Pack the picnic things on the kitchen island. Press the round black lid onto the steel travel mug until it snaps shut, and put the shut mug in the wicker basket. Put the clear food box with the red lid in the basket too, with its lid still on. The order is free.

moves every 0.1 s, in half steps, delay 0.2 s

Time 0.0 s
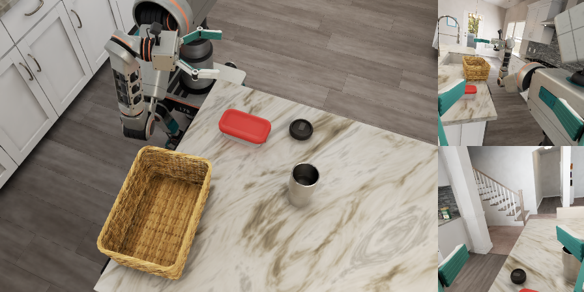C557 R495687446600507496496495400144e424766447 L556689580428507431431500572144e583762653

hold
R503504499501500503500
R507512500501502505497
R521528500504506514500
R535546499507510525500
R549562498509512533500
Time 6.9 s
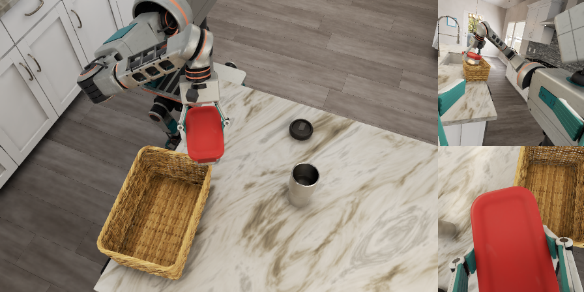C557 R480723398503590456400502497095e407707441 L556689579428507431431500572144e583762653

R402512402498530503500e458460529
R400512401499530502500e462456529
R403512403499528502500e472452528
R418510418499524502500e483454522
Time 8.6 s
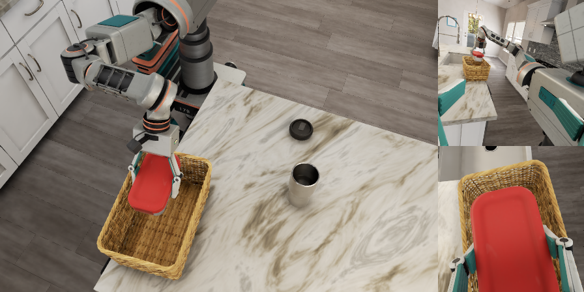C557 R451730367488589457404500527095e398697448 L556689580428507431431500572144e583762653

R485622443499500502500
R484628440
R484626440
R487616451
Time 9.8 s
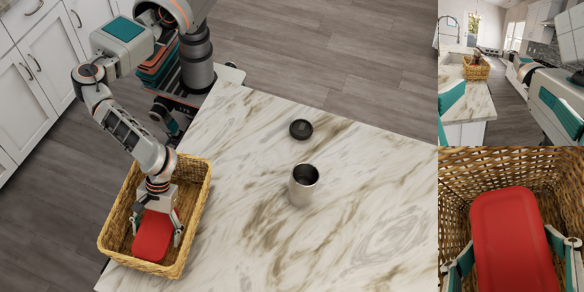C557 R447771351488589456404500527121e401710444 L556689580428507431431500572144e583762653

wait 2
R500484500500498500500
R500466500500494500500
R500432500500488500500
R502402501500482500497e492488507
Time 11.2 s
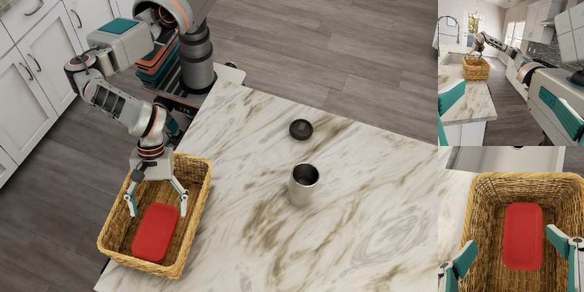C557 R455737357501588453400501499118e398703446 L556689580428507431431500572144e583762653

R612492594500470500500e516516488
R614498595498472499500
R614500595499472497500
R612502594501472498500
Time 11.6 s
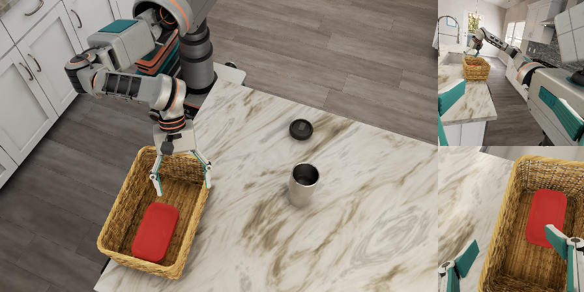C557 R474731374510588453402500479115e401704445 L556689580428507431431500572144e583762653

R601502586501474498500
R586502575501478498497e538506482
R578502565501480498500e526472494
R584500571501480498500e524442502
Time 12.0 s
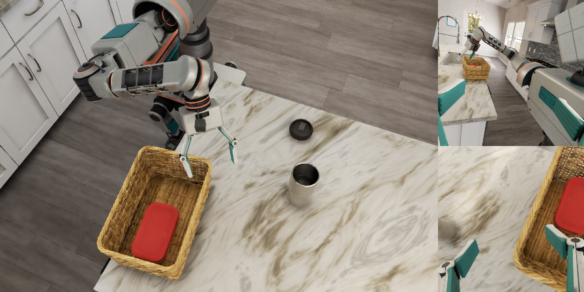C557 R492731389517588455406500465115e408708441 L556689580428507431431500572144e583762653

R598504582499476497500
R611512592499472497500
R614520595499470497500
R612528594499470497500
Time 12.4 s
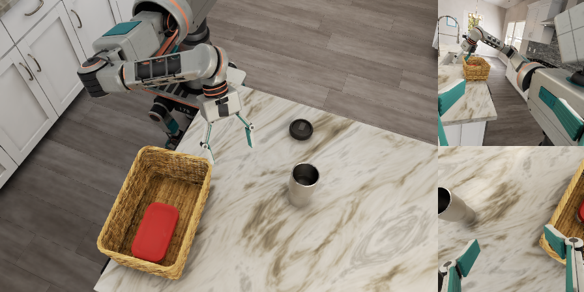C557 R506731401522587457411500454112e413697441 L556689580428507431431500572144e583762653

R611534596499470497497
R610544593502470497500
R607552591502470497500
R604560588502470497500e576480495
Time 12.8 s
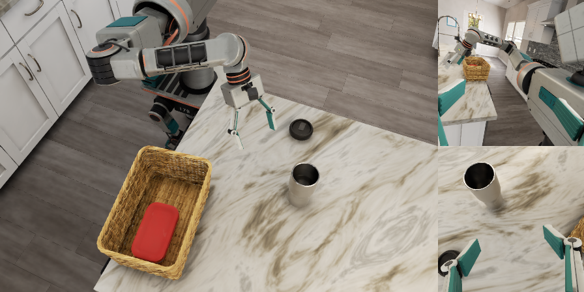C557 R522735414528587459418499442109e420689442 L556689580428507431431500572144e583762653

R602566587500470496500e579488495
R601570586500470496500e587492497
R599572585500472496497e590492501
R594570582499472497500e590494503
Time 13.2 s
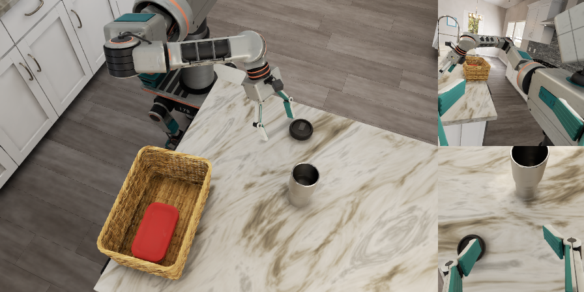C557 R542746431535587465430499428109e437683441 L556689580428507431431500572144e583762653

R588566576499474497500
R574554561501478498500
R554538543502484497500
R532520525
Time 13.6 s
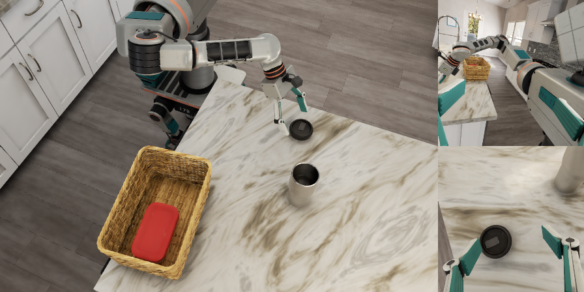C557 R557757444540587470442499419106e453681443 L556689580428507431431500572144e583762653

R515510511
hold
hold
hold
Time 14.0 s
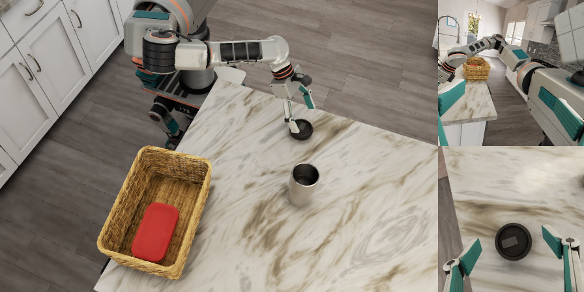C557 R562761448542586473446500416106e456682443 L556689580428507431431500572144e583762653

hold
hold
R500512500
R500528500
R502554501
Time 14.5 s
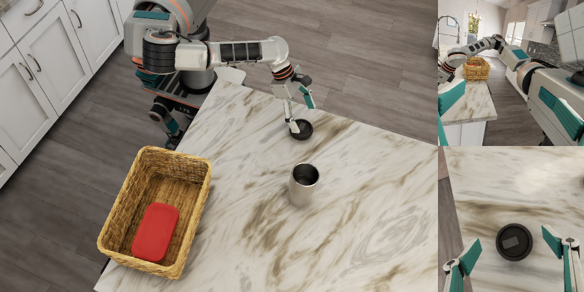C557 R562761448543586473446500416106e456682443 L556689580428507431431500572144e583762653

R502570501
R502570501
R499556502
R499534502
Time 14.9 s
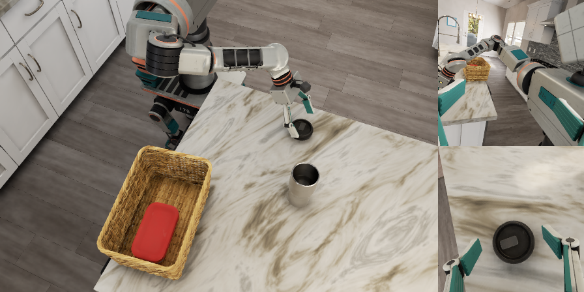C557 R562771448542586473446500416106e459685442 L556689579428507431431500572144e583762653

hold
hold
R500500500500500500460
R500500500500500500460
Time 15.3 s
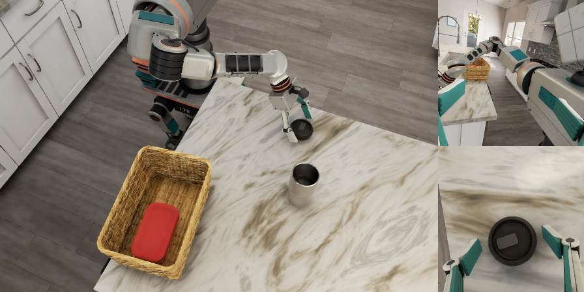C557 R562775449543586473446500416106e460687441 L556689580428507431431500572144e583762653

R500500500500500500460
R500500500500500500460
R500500500500500500460
R500500500500500500490
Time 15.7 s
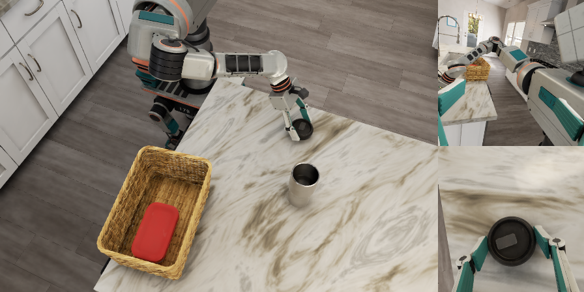C557 R562775449543586473446500416079e460687441 L556689580428507431431500572144e583762653

R500500500500500500490
R500500500500500500490
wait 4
R499490490500502500500
R497478477500506500500
R494456458500512500500e479490500
R492436442500516500500e474486501
R490416425500520500500e470480504
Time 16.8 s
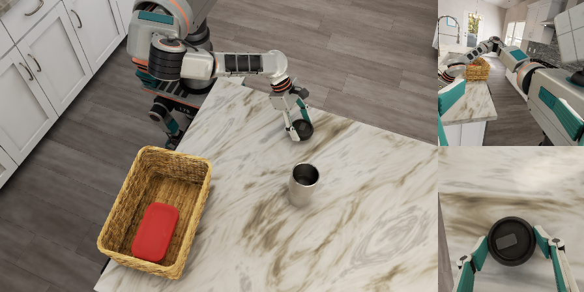C557 R562773446542586472444500417080e459686441 L556689580428507431431500572144e583762653

R488406417499522502500e471476506
R488398412499522502500
R488396412499522502500
R488394412500520500500
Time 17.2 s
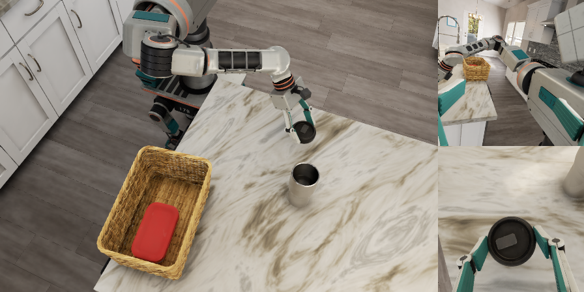C557 R560758433538586467435500424080e454683442 L556689580428507431431500572144e583762653

R489396415498520499500
R489400420498520499500
R489410427497518501500
R492428442499514502500
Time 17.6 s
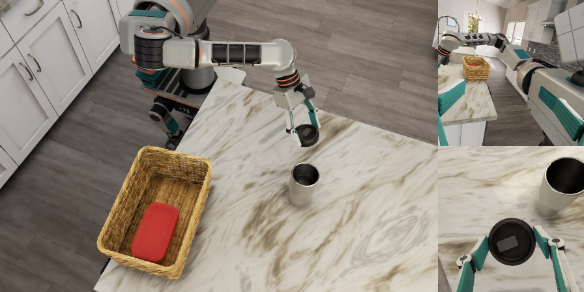C557 R558741419535586463427500432079e451678444 L556689580428507431431500572144e583762653

R493448459499510502500
R497472477500506500500
R500486488498504499500
hold
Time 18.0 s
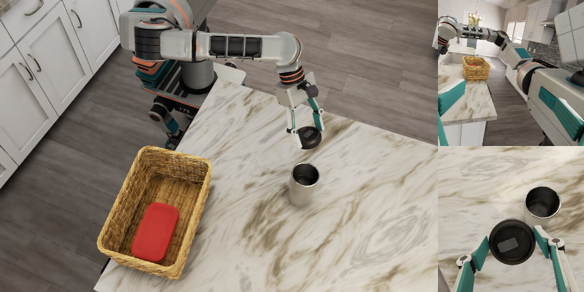C557 R557731411532586461422500437079e452674447 L556689579428507431431500572144e583762653

hold
hold
R499500486503500502500e505508496
R496498467506500506500e512510495
R493496436513500510500
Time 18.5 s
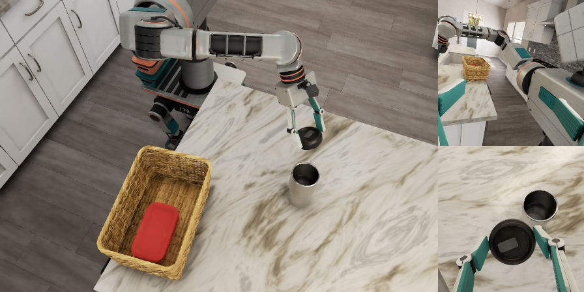C557 R557730410532586460422500438079e453674447 L556689580428507431431500572144e583762653

R493494413518500513500
R491492400519500515500
R492492398517500514500
R494502411515500513500
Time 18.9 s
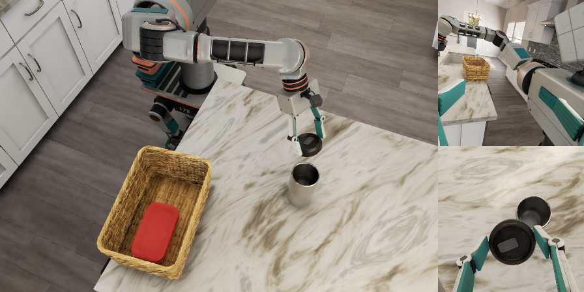C557 R556730400526591467422500438079e460676447 L556689580428507431431500572144e583762653

R495516428515500513500
R499526453512500511500
R501528475507500508500
R499522495
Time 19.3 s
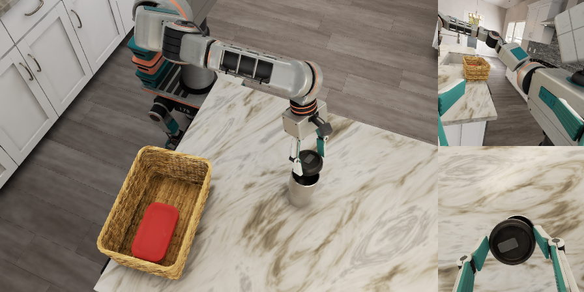C557 R555731386519596477422500437079e476681449 L556689580428507431431500572144e583762653

R494514503501500503500
R494512506502500501500
R500514500503500502500
R502514497
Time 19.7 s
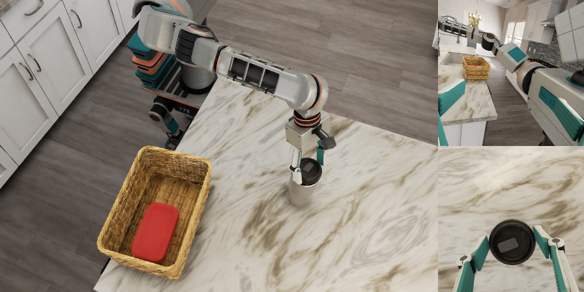C557 R554734384516596479422499437079e478683449 L556689580428507431431500572144e583762653

hold
hold
hold
hold
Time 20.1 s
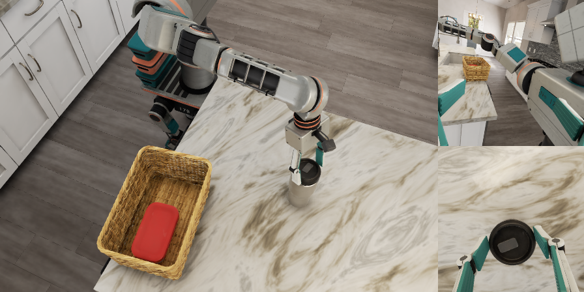C557 R554736384515597481422500437079e480684449 L556689580428507431431500572144e583762653

R500504500500500500520
hold
hold
hold
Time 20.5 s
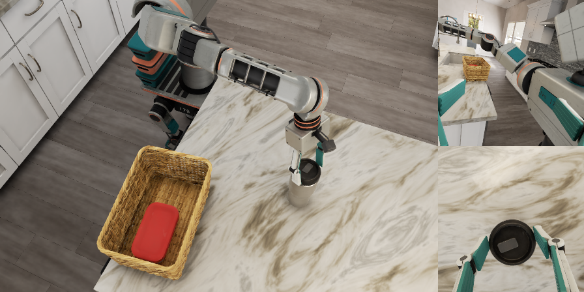C557 R554736384515597481422500437081e480684449 L556689580428507431431500572144e583762653

hold
R500500500497500498500
R498504499492500493500
R497506501485500487500
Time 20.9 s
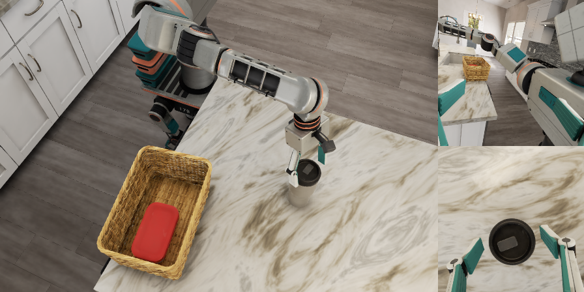C557 R554736384515597481422500437100e479684449 L556689580428507431431500572144e583762653

R494508503478500483500e396490468
R495508509474500478500e389492468
R497508510474500478500e399504472
R498506508479500481500e421506480
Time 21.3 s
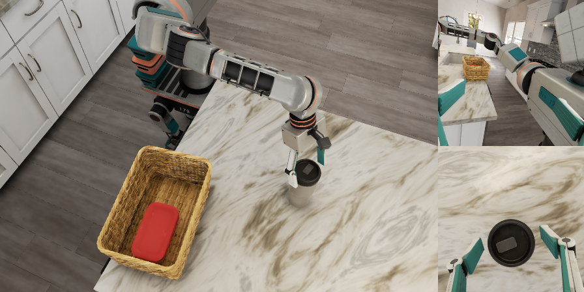C557 R554738384521594472422499438100e465682445 L556689580428507431431500572144e583762653

R499504506486500485500e448508486
hold
hold
hold
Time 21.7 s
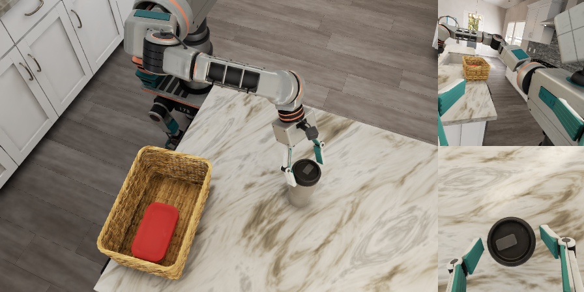C557 R553738385531587461422500438100e454683442 L556689580428507431431500572144e583762653

hold
R499504502500500500488
R499504502500500500460
R499504502500500500460
R500502500500500500460
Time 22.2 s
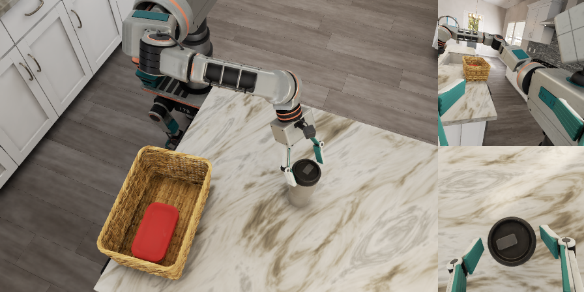C557 R553739386532586461422500438100e454683442 L556689580428507431431500572144e583762653

R500502500500500500460
R500502500500500500490
R500502500500500500490
R500502500500500500490
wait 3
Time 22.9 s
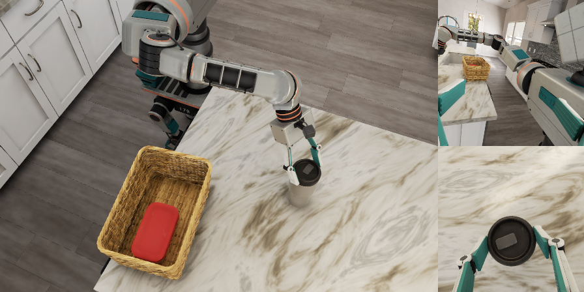C557 R553739386532586460422500438079e454683442 L556689580428507431431500572144e583762653

hold
R501508498
R501514498
R502520497
R502526497
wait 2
R501516498
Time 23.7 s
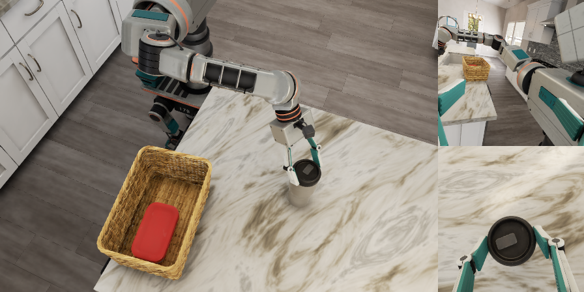C557 R553739386532586459422500438079e454683442 L556689580428507431431500572144e583762653

R501506498
R500490500
R500474500
R500464500
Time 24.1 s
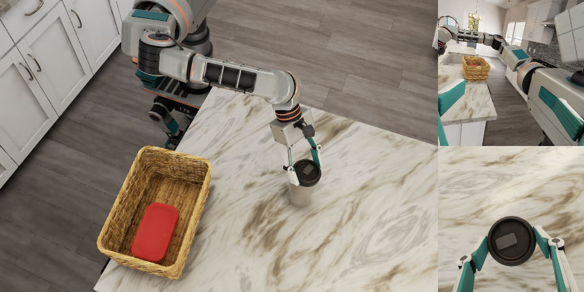C557 R553739385532586459422500438079e454683442 L556690580428507431431500572144e583762653

R500460500
R499472502
R500486500
hold
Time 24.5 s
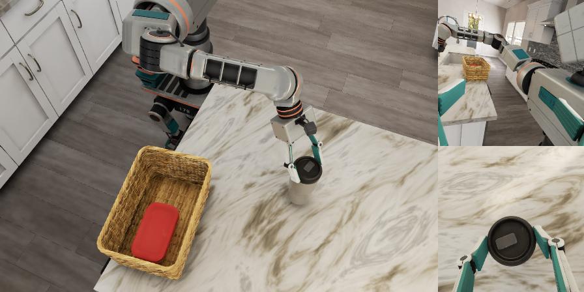C557 R553734386531586460422500438079e454681443 L556689580428507431431500572144e583762653

hold
hold
hold
R490486501500502500500
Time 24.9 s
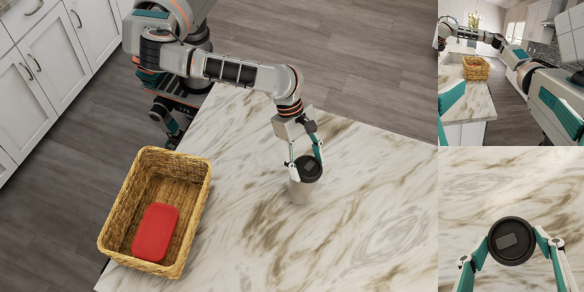C557 R553734385532586460422500438079e454680443 L556689580428507431431500572144e583762653

R480470502500504500500
R460440502500508500500
R443416502500514500500
R430392501500518500500e458462517
R421382501500520500500
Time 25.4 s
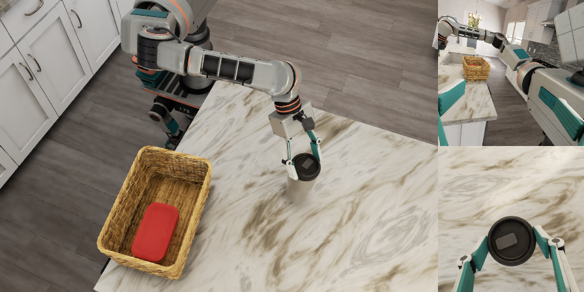C557 R549728386531586460420500440079e451677445 L556689579428507431431500572144e583762653

R414380501500522500500
R405386501500522500500
R393396501499522502500
R383408502499524502500
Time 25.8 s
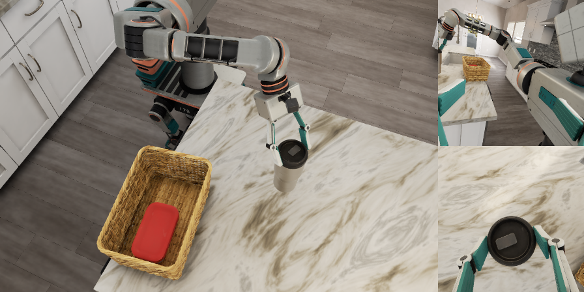C557 R537710386526586457414500449079e443670448 L556689579428507431431500572144e583762653

R372424502499524502500
R363442502500524500500e413492519
R356462502500524500500e402508513
R351478502502524501500
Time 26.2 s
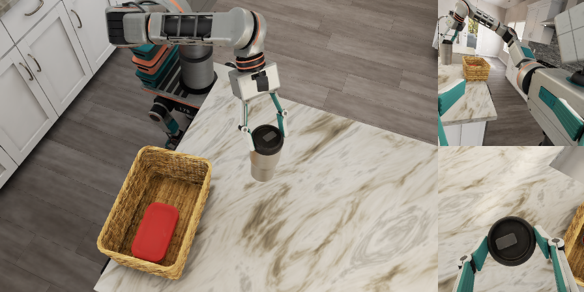C557 R517695386520586453408500460079e430666452 L556689580428507431431500572144e583762653

R351490502502522501500
R350498504502522501500
R350504504501522503500
R351506502501522503500
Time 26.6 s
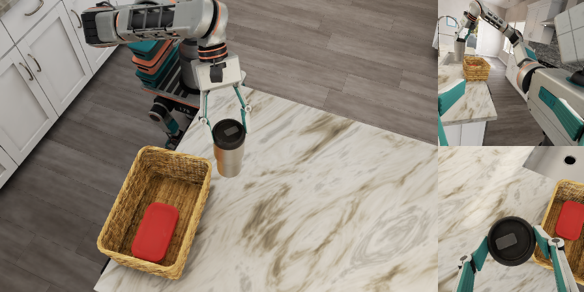C557 R493691386515586451404501472079e413670455 L556689579428507431431500572144e583762653

R356506502501522503500e414530529
R365504503502520501500
R392504503502516501500
R421502501502512501500
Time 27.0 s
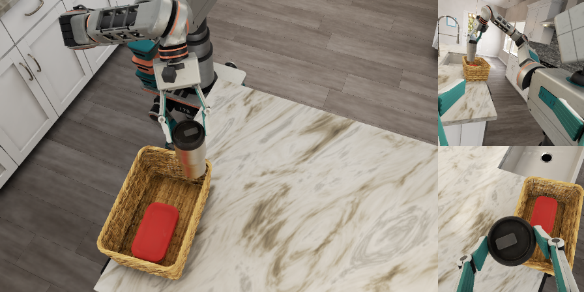C557 R469692387509586449401501483079e398675459 L556689580428507431431500572144e583762653

R455500502501508503500
hold
hold
hold
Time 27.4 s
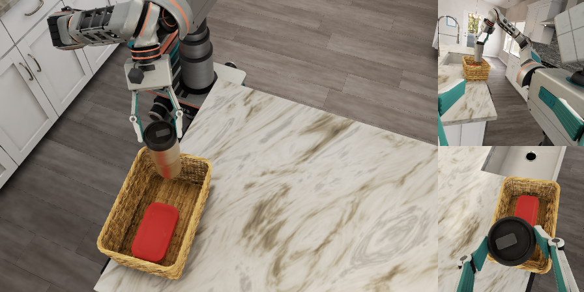C557 R457693387506586450401501489079e392677462 L556689579428507431431500572144e583762653

hold
R501512503
R501528503
R501560503
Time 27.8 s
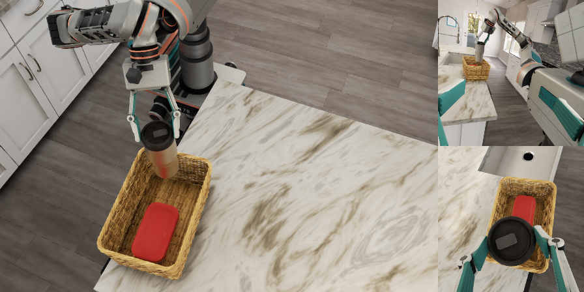C557 R456693387505586449400500490079e392677462 L556689579428507431431500572144e583762653

R502586501
R502612501e472574481
R502624501
R501632503
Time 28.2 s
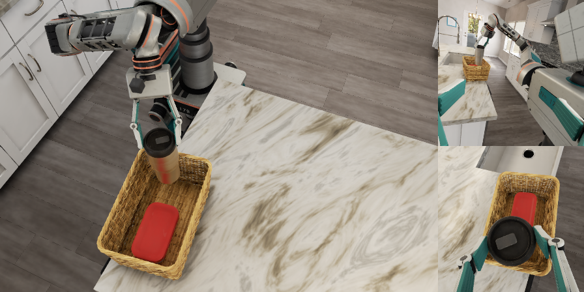C557 R457705387505586449400500490079e388685460 L556689580428507431431500572144e583762653

R501630503
R501616503
R501596503
R501572503
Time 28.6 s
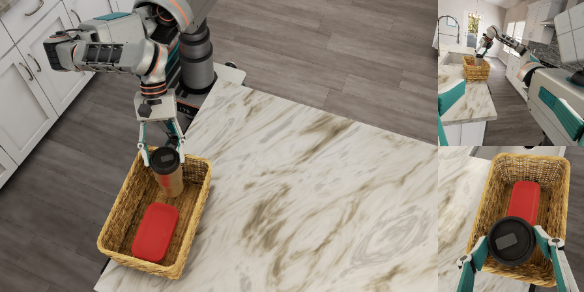C557 R457724387505586449400500490079e384694460 L556689579428507431431500572144e583762653

R501550503
hold
R499510502
hold
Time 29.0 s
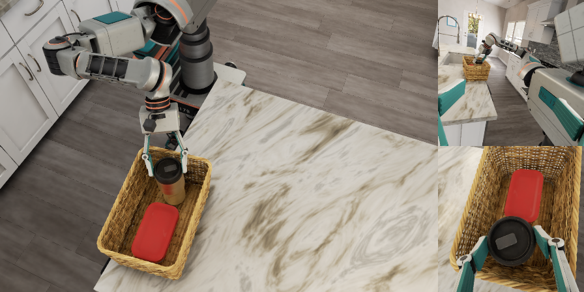C557 R457737387505586449400500490079e381699460 L556689579428507431431500572144e583762653

hold
hold
R500502500502500501521
hold
hold
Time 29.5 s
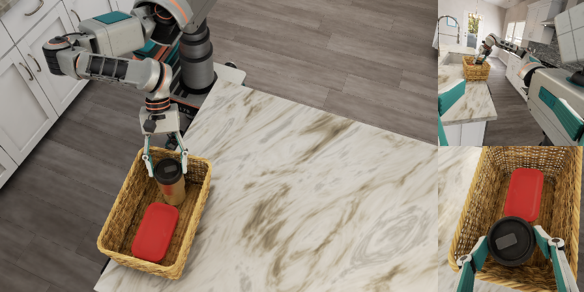C557 R457737388505586449401500490079e381699460 L556689580428507431431500572144e583762653

hold
hold
hold
R500494500
